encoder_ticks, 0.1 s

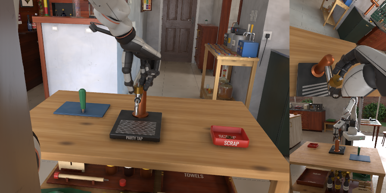R joints 32 8 109 -41 40 38, 539 -357 176, -2 1 -100, 49 -87 -1, 39, tips 21 36 176, 33 96 178, 9 96 177, -14 56 91, -31 57 82. Torso joints 454. Camera -264 -118 443, 89 -30 -34, -31 -95 3
2417,2139,3284,1585,2504,2485,39,21,36,176,33,96,178,9,96,177,-14,56,91,-31,57,82,454

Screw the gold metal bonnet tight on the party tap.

2456,2124,3302,1756,2419,2248,39,21,37,176,33,97,178,9,96,177,-14,56,93,-31,57,83,454
